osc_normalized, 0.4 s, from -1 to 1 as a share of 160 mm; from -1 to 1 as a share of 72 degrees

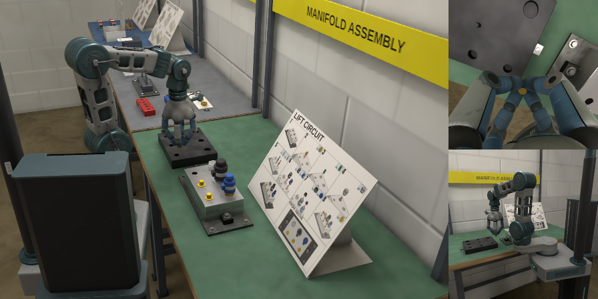R 371 -199 1009, 1 0 -100, -100 9 -1, 8, tips 0 -14 157, 13 0 157, 0 13 157, -14 0 157. Base. Camera -922 -248 1701, 87 -7 -49, -7 -100 1

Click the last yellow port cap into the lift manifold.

[-0.579, -0.192, 0.021, -0.001, 0.000, -0.072, 1.00, 0.000, 0.000, 0.000, 0.000, 0.000, 0.000, 0.000, 0.000, 0.000, 0.000, 0.000, 0.000, 0.000, 0.000, 0.000]
